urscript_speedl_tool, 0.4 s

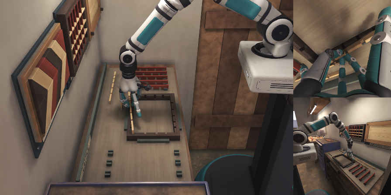R -82 813 1162, 0 100 0, -100 0 -10, 8, tips 0 -11 148, 111 -36 131, 7 10 147, -7 10 148, -111 -36 131. Base. Camera 881, 0 56 83, 100 1 0

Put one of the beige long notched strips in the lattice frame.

speedl(in_tool([0.011, -0.022, -0.077, 0.00, 0.01, -0.44]), a=5)
rq_move(239)
set_thumb([0.000, 0.075, -0.059])
set_index([-0.020, 0.007, 0.016])
set_middle([-0.031, -0.046, -0.047])
set_ring([0.036, -0.048, -0.049])
set_little([0.019, 0.007, 0.016])
set_base([0.000, 0.000, 0.000])
